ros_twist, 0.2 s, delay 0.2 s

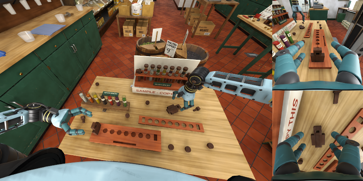R 460 -222 74, 0 0 -100, -89 -45 0, 70, tips 19 -43 131, 19 43 131, -19 43 131, -19 -43 132. L 256 271 128, 0 -96 -28, -100 0 0, 69, tips 19 42 131, 19 -43 131, -19 -43 131, -19 43 131. Base. Head 7 52. Camera 127 10 589, 61 7 -79, 12 -99 0

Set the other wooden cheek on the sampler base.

right_twist: {linear: {x: 0.000, y: 0.000, z: 0.000}, angular: {x: 0.00, y: 0.00, z: 0.00}}
right_gripper: {position: 0.070}
right_thumb: {thumb_x: 0.000, thumb_y: 0.000, thumb_z: 0.000}
right_index: {index_x: 0.000, index_y: 0.000, index_z: 0.000}
right_middle: {middle_x: 0.000, middle_y: 0.000, middle_z: 0.000}
right_ring: {ring_x: 0.000, ring_y: 0.000, ring_z: 0.000}
left_twist: {linear: {x: 0.000, y: 0.000, z: 0.000}, angular: {x: 0.00, y: 0.00, z: 0.00}}
left_gripper: {position: 0.069}
left_thumb: {thumb_x: 0.000, thumb_y: 0.000, thumb_z: 0.000}
left_index: {index_x: 0.000, index_y: 0.000, index_z: 0.000}
left_middle: {middle_x: 0.000, middle_y: 0.000, middle_z: 0.000}
left_ring: {ring_x: 0.000, ring_y: 0.000, ring_z: 0.000}
cmd_vel: {linear: {x: 0.000, y: 0.000}, angular: {z: 0.00}}
head: {pan: 0.00, tilt: 0.00}
